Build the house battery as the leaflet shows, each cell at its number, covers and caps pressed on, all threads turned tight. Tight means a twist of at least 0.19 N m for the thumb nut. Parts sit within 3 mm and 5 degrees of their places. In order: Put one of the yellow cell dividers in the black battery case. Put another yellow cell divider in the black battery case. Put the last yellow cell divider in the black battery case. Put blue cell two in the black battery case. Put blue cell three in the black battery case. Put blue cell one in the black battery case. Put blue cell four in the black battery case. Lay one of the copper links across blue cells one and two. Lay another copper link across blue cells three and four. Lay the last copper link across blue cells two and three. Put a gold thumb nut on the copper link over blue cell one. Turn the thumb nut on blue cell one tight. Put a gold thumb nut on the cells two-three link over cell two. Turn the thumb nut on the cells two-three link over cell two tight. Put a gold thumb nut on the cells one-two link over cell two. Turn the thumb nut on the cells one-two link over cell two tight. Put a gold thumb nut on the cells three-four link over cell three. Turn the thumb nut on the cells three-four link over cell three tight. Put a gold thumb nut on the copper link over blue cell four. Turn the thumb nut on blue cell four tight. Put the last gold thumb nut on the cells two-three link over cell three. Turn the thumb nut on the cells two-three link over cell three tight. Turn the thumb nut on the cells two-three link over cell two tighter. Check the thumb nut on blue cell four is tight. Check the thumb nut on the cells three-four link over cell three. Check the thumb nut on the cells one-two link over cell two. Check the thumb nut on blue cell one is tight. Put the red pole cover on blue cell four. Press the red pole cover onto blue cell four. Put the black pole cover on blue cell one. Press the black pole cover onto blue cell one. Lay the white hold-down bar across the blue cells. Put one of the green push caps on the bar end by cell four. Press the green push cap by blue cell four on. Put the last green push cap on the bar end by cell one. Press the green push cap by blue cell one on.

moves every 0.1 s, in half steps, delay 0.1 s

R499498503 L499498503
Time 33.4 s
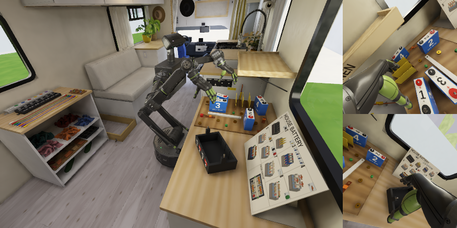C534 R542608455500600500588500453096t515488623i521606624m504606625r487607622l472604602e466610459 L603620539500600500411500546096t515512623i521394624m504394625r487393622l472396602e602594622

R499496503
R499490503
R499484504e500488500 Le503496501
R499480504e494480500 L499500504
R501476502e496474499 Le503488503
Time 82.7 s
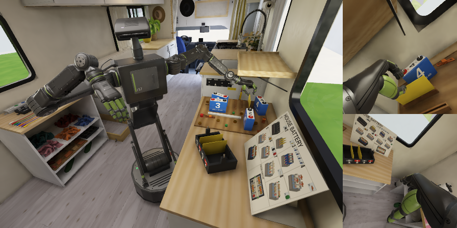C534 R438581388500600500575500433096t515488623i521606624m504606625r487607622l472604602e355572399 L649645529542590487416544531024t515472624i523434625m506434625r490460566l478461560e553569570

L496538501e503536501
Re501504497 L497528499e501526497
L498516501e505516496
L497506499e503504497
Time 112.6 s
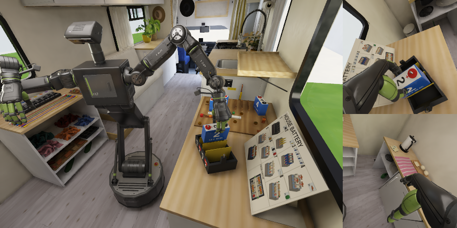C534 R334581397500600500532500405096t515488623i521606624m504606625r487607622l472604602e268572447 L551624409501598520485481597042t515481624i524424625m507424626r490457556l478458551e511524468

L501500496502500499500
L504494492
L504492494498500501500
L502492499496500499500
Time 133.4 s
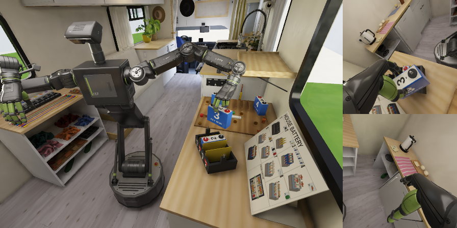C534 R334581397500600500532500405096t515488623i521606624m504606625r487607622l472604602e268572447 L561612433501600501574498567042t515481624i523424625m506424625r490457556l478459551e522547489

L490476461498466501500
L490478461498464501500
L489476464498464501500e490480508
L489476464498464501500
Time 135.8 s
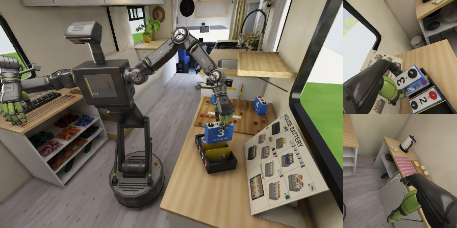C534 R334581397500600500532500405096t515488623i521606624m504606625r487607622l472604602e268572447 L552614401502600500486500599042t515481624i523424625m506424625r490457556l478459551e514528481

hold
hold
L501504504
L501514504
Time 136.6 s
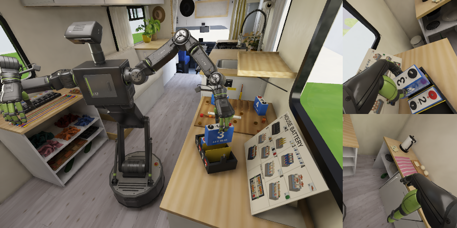C534 R334581397500600500532500405096t515488623i521606624m504606625r487607622l472604602e268572447 L552617401502600500486500599042t515481624i523424625m506424625r490457556l478459551e515530480

hold
hold
L501492502
hold
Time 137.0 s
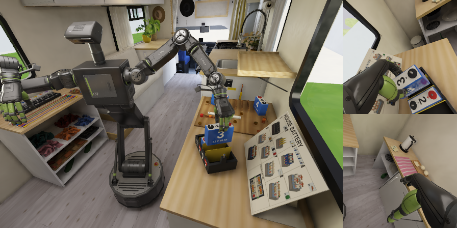C534 R334581397500600500532500405096t515488623i521606624m504606625r487607622l472604602e268572447 L552617401502600500486500599042t514481624i523424625m506424625r490457556l478459551e515530480

hold
hold
L503498490514498503500
L505508479525496506500
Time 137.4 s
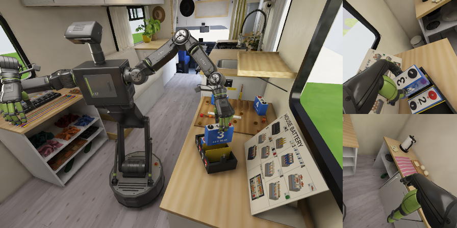C534 R334581397500600500532500405096t515488623i521606624m504606625r487607622l472604602e268572447 L552617401501600501486499599042t515481624i523424625m506424625r490457556l478459551e515529477

L504516475525496506500
L502518482520498503500
L502514495
L501510508e507512491
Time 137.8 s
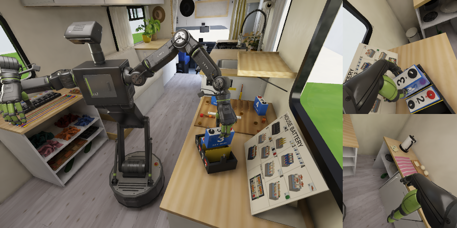C534 R334581396500600500532500405096t515488623i521606624m504606625r487607622l472604602e268572447 L553622396498598519484481597042t515481624i523424625m506424625r490457556l478459551e514530464

L502506510
L500504506t502463487i498522495m501520494
L501500497
L501496491
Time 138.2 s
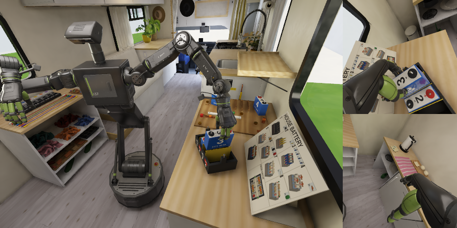C534 R334581397500600500532500405096t515488623i521606624m504606625r487607622l472604602e268572447 L553625397498598518484482597042t514481624i524424626m507424626r490457556l478459551e516532464

hold
L502492499496500499500
L502492510489500498500
L500498519484500497500t504463487
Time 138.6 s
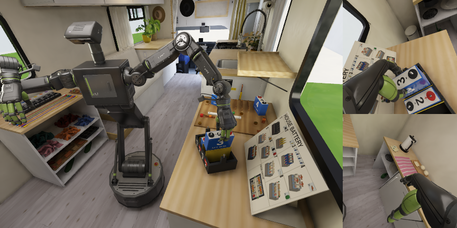C534 R334581396500600500532500405096t515488623i521606624m504606625r487607622l472604602e268572447 L553626396498599516483484597042t514481624i524425626m508424626r490457556l478459551e516532466

L500502523482500498500
L497508522482502498500
L499512520485502499500
L499512515489500500500
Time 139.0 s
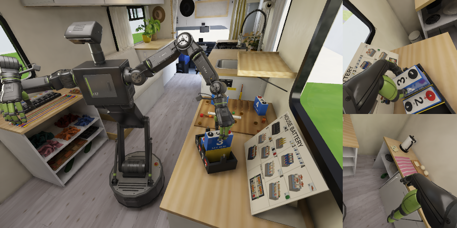C534 R334581397500600500532500405096t515488623i521606624m504606625r487607622l472604602e268572447 L552628400500600504484497599042t514481624i524425626m508424626r490457556l478459551e519536476

L500504511t505462487m498520493
hold
hold
hold
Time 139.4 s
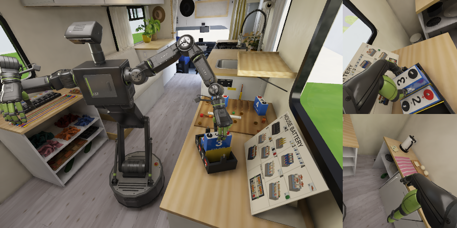C534 R334581397500600500532500405096t515488623i521606624m504606625r487607622l472604602e268572447 L552631401500600500483500599042t514481624i524425626m507424626r490457556l478459551e519537478

L508498504499500504500
L510504503497498510500
L506508504
L503506503
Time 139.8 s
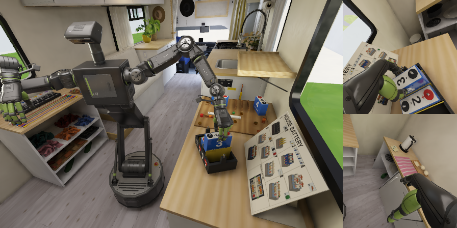C534 R334581397500600500532500405096t515488623i521606624m504606625r487607622l472604602e268572447 L553632401496600499483500598042t514481624i524425626m507424626r490457556l478459551e521541479

L505500502
L508494505
L510492505
L508494505t506462487
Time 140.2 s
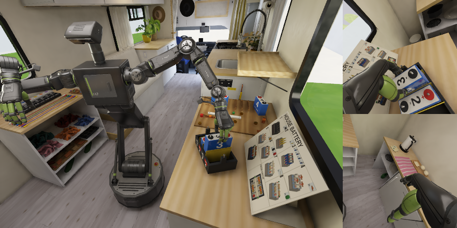C534 R334581396500600500532500405096t515488623i521606624m504606625r487607622l472604602e268572447 L553634401496600499483500598042t514481624i524425626m507424626r490457556l478459551e521542479

L503498503499500498500
L497502503500500494500
L492508503502500493500
L492510501502500493500
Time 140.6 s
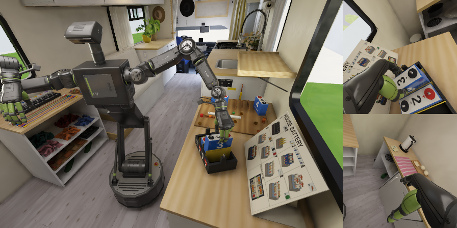C534 R334581397500600500532500405096t515488623i521606624m504606625r487607622l472604602e268572447 L554635401498600499483500599042t515481624i524425626m507424626r490457556l478459551e522542478

L494506502
hold
hold
hold
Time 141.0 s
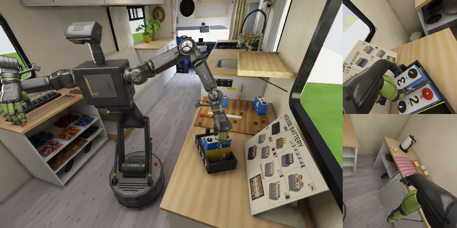C534 R334581397500600500532500405096t515488623i521606624m504606625r487607622l472604602e268572447 L553638401502600500483500599042t516481624i524425626m507424626r490457556l478459551e522542477

L501510502500502500500
L501526502499504498500
L501528502
L503518501
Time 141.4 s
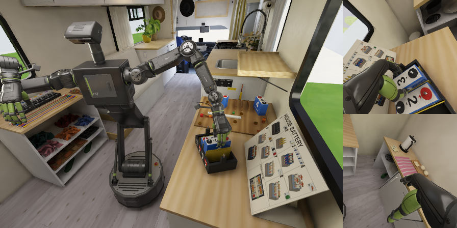C534 R334581397500600500532500405096t515488623i521606624m504606625r487607622l472604602e268572447 L552643401502600500485500599042t516481624i524425626m507425626r490457556l478459551e523546476

L503508503
L501502504
hold
hold
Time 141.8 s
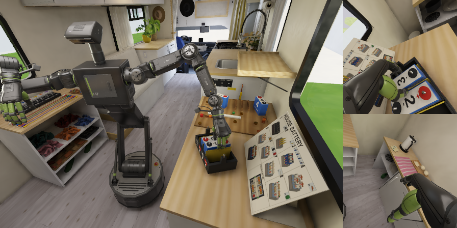C534 R334581397500600500532500405096t515488623i521606624m504606625r487607622l472604602e268572447 L553646401502600500485500599042t516481624i524425626m507425626r490457556l478459551e524548476

hold
L501502504t502471492i498516496m499515495
Lt501490498i499506499m500505498
Lt500501500i500499500m500499500
Lt500503500i500497500m500497500
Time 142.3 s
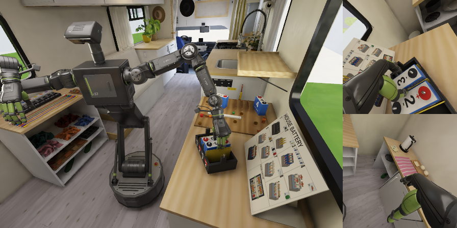C534 R334581397500600500532500405096t515488623i521606624m504606625r487607622l472604602e268572447 L553646401502600500485500599043t516481624i524424626m507424626r490457556l478459551e524548476

Lt500505500i500495500m500495500
Lt500511500i500492500m500492500r500502504l500500503
Lt499508500i500495500r500501504l500501503
Lt499504500r500502507l501502506
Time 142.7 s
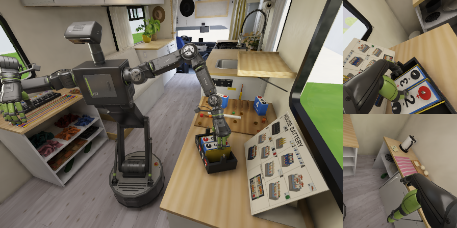C534 R334581397500600500532500405096t515488623i521606624m504606625r487607622l472604602e268572447 L553646401502600500485500599053t516487624i524419626m507419626r490458556l478459552e524548476

Lt499501500m499500500
Lr500500504l500500503
Lt499500500r500500502l500500502
L503500503r500500502l500500502
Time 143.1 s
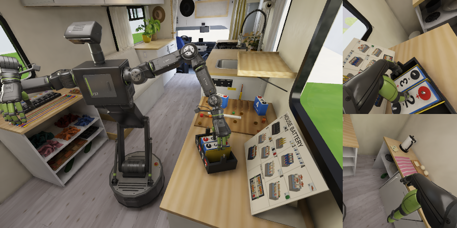C534 R334581397500600500532500405096t515488623i521606624m504606625r487607622l472604602e268572447 L552646401502600500485500599059t515490624i524417626m506417626r490459564l478460558e524548476

Lt499500500
L503496501r500500502
L503484501r500500501
L501454504t500499500
L501432504
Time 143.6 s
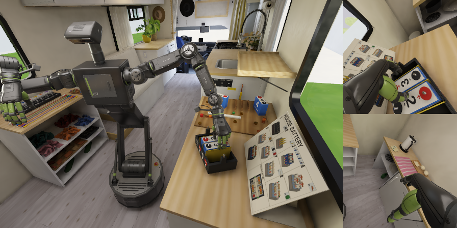C534 R334581397500600500532500405096t515488623i521606624m504606625r487607622l472604602e268572447 L553641401502600500485500599059t515490624i524417626m506417626r490460566l478461559e523545476

L501450504
L501482502
L503500501
hold
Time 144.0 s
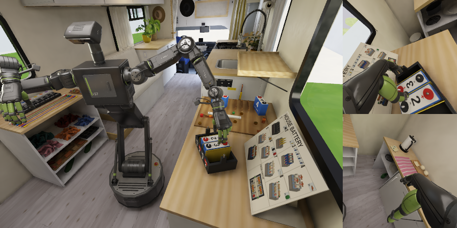C534 R334581397500600500532500405096t515488623i521606624m504606625r487607622l472604602e268572447 L552635401502600500485500599058t515490624i524417626m506417626r490460566l478461559e521540477

hold
hold
L501482504t501497500m500502499
L503462503t501492500i500503500m500504499r500500498l501500499e491480505
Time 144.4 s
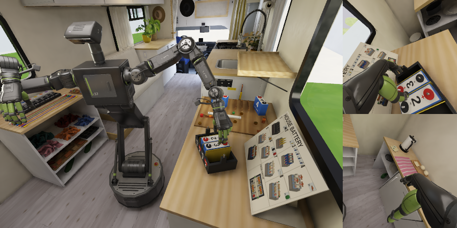C534 R334581397500600500532500405096t515488623i521606624m504606625r487607622l472604602e268572447 L552634401502600500485500599058t515490624i524417626m506417626r490460566l478461559e521540477

L503448501t500497500i500501500m500502500r500501500l501500500
L503440501t500502500m500499500r500500501
L501446504r500500501
L501458504
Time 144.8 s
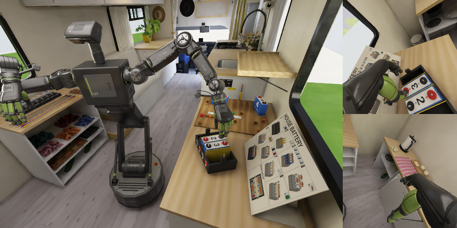C534 R334581397500600500532500405096t515488623i521606624m504606625r487607622l472604602e268572447 L553622401503600500485500599055t515488624i524418626m506418625r490460566l479461559e517533480

L503476501
hold
hold
hold
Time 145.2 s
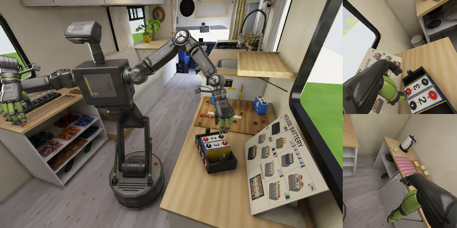C534 R334581397500600500532500405096t515488623i521606624m504606625r487607622l472604602e268572447 L553618401502600500485500599056t515489624i524418626m506418625r490460566l479461559e516531480

hold
hold
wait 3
B498500500
B492502500
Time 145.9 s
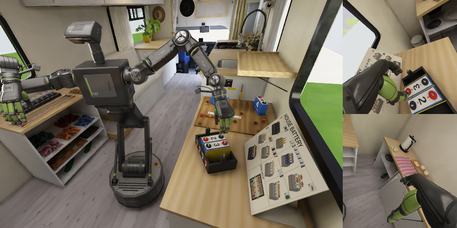C534 R334581397500600500532500405096t515488623i521606624m504606625r487607622l472604602e268572447 L553618401502600500485500599056t515489624i524418626m506418625r490460566l479461559e516531480

B483504500
B473506500
B465508500
B457511500
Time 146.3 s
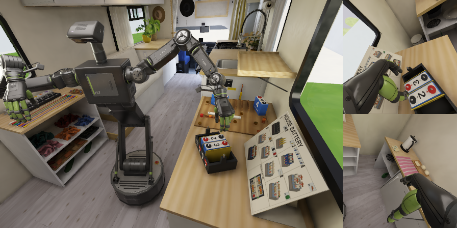C534 R337581405500600500532500405096t515488623i521606624m504606625r487607622l472604602e271572458 L556619409502600500485500599056t515489624i524418626m506418625r490460566l479461559e519531491

B451512499
B445513499
B441514499
B438515500
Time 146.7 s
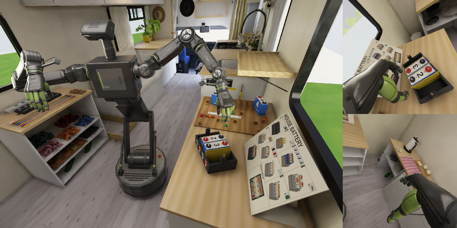C534 R344581427500600500532500405096t515488623i521606624m504606625r487607622l472604602e278572481 L562619430502600500485500599056t515489624i524418626m506418625r490460566l479461559e526530513

B436515500
B436515500
B437515500
B439515500
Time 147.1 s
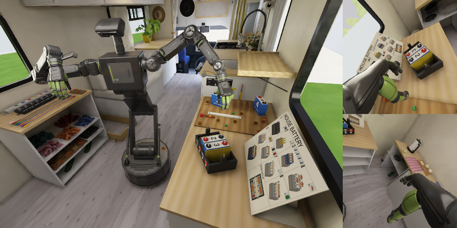C534 R351581452500600500532500405096t515488623i521606624m504606625r487607622l472604602e285572502 L570619455502600500485501599056t515489624i524418626m506418625r490460566l479461559e533531533

B442514500
B445513500
B452512499
B459510499
